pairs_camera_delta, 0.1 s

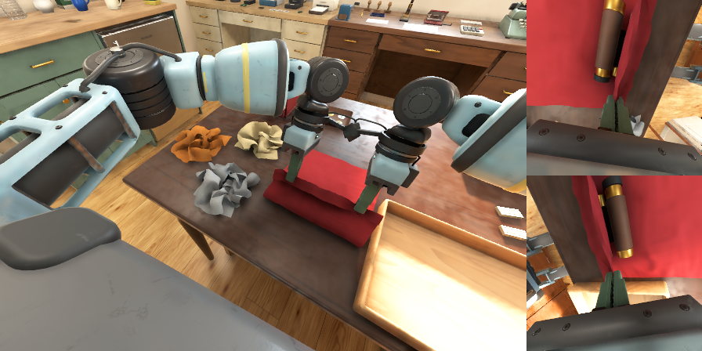R 204 62 407, -19 82 55, 50 -40 77, 2. L 68 0 462, -18 83 53, -50 39 -77, 2. Base. Head 25 50. Camera 426, 0 -64 -77

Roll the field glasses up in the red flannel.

R: position x=+4 y=+1 z=+13 rotation rx=-2.5 ry=-1.2 rz=+1.0 grip=-1 | L: position x=+5 y=+1 z=+14 rotation rx=-2.0 ry=-1.1 rz=+1.0 grip=-2
